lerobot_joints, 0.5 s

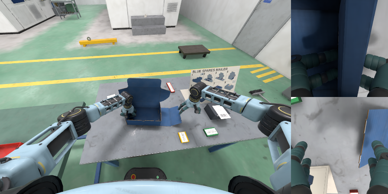R joints 69 50 -92 81 74 -74 -53, 507 -318 99, 0 -10 -99, 3 99 -10, 112, tips 18 -66 131, 19 66 131, -19 66 131, -19 -66 131. L joints 55 14 -82 50 64 -71 -53, 519 131 2, -4 4 -100, 2 100 4, 4, tips 19 13 107, 19 -7 108, -19 -8 108, -19 12 107. Torso joints 810. Base. Head 0 50. Camera 126 -2 706, 64 0 -77, 0 -100 0
{"right_j1.pos": 68.8, "right_j2.pos": 49.8, "right_j3.pos": -91.7, "right_j4.pos": 81.1, "right_j5.pos": 73.6, "right_j6.pos": -73.8, "right_j7.pos": -53.1, "right_grip.pos": 100, "right_thumb_x.pos": 18.2, "right_thumb_y.pos": -65.7, "right_thumb_z.pos": 130.8, "right_index_x.pos": 18.6, "right_index_y.pos": 65.6, "right_index_z.pos": 131.0, "right_middle_x.pos": -18.6, "right_middle_y.pos": 66.0, "right_middle_z.pos": 130.8, "right_ring_x.pos": -18.6, "right_ring_y.pos": -66.1, "right_ring_z.pos": 130.8, "left_j1.pos": 55.4, "left_j2.pos": 14.4, "left_j3.pos": -82.3, "left_j4.pos": 50.2, "left_j5.pos": 64.0, "left_j6.pos": -71.2, "left_j7.pos": -52.7, "left_grip.pos": 3, "left_thumb_x.pos": 18.6, "left_thumb_y.pos": 12.8, "left_thumb_z.pos": 107.4, "left_index_x.pos": 18.6, "left_index_y.pos": -7.2, "left_index_z.pos": 108.2, "left_middle_x.pos": -18.6, "left_middle_y.pos": -7.7, "left_middle_z.pos": 108.2, "left_ring_x.pos": -18.6, "left_ring_y.pos": 12.2, "left_ring_z.pos": 107.5, "t1.pos": 810.1, "forward.pos": 0.0, "left.pos": 0.0, "turn_left.pos": 0.0, "pan.pos": 0.1, "tilt.pos": 50.0}

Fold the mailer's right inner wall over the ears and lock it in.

{"right_j1.pos": 63.4, "right_j2.pos": 44.9, "right_j3.pos": -95.0, "right_j4.pos": 67.4, "right_j5.pos": 73.0, "right_j6.pos": -65.2, "right_j7.pos": -58.8, "right_grip.pos": 100, "right_thumb_x.pos": 18.1, "right_thumb_y.pos": -65.8, "right_thumb_z.pos": 130.8, "right_index_x.pos": 18.6, "right_index_y.pos": 65.9, "right_index_z.pos": 131.1, "right_middle_x.pos": -18.6, "right_middle_y.pos": 66.1, "right_middle_z.pos": 130.8, "right_ring_x.pos": -18.6, "right_ring_y.pos": -65.8, "right_ring_z.pos": 130.9, "left_j1.pos": 56.0, "left_j2.pos": 12.1, "left_j3.pos": -84.2, "left_j4.pos": 45.2, "left_j5.pos": 66.8, "left_j6.pos": -70.8, "left_j7.pos": -55.0, "left_grip.pos": 0, "left_thumb_x.pos": 18.6, "left_thumb_y.pos": 6.3, "left_thumb_z.pos": 102.5, "left_index_x.pos": 18.6, "left_index_y.pos": 3.7, "left_index_z.pos": 98.1, "left_middle_x.pos": -18.6, "left_middle_y.pos": 4.0, "left_middle_z.pos": 97.7, "left_ring_x.pos": -18.6, "left_ring_y.pos": 1.8, "left_ring_z.pos": 99.2, "t1.pos": 808.7, "forward.pos": 0.0, "left.pos": 0.0, "turn_left.pos": 0.0, "pan.pos": 0.1, "tilt.pos": 50.0}
